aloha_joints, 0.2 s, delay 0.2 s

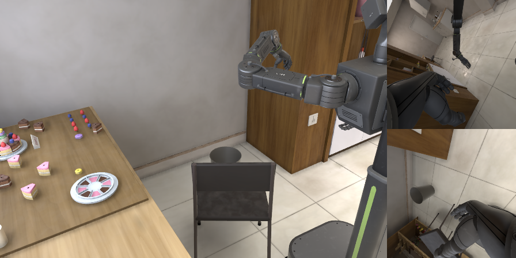R joints 15 55 -41 56 134 -56 59, 458 -374 710, 38 92 -3, 12 -8 -99, 72, tips 13 -3 105, 17 82 105, 3 82 106, -10 82 102, -23 81 89. L joints 92 36 -78 93 108 -67 -50, 533 44 1078, 28 -5 -96, 18 98 0, 50, tips 13 -8 105, 18 -70 105, 3 -71 105, -10 -70 102, -23 -73 92. Torso joints 705. Base. Camera -678 1084 1642, 79 -36 -50, -44 -90 -5
[1.614, 0.636, -1.354, 1.629, 1.888, -1.163, -0.872, 0.62, 0.013, -0.008, 0.105, 0.018, -0.070, 0.105, 0.003, -0.071, 0.105, -0.010, -0.070, 0.102, -0.023, -0.073, 0.092, 0.269, 0.964, -0.715, 0.972, 2.340, -0.982, 1.027, 0.89, 0.013, -0.003, 0.105, 0.017, 0.082, 0.105, 0.003, 0.082, 0.106, -0.010, 0.082, 0.102, -0.023, 0.081, 0.089, 0.705, 0.000, 0.000, 0.000]

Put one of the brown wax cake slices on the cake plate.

[1.613, 0.637, -1.354, 1.629, 1.888, -1.162, -0.872, 0.62, 0.012, -0.008, 0.105, 0.018, -0.071, 0.105, 0.003, -0.071, 0.105, -0.010, -0.071, 0.102, -0.023, -0.073, 0.092, 0.198, 0.926, -0.692, 0.907, 2.413, -0.989, 1.083, 0.89, 0.013, -0.003, 0.105, 0.017, 0.082, 0.105, 0.003, 0.082, 0.106, -0.010, 0.082, 0.102, -0.023, 0.082, 0.089, 0.705, 0.000, 0.000, 0.000]
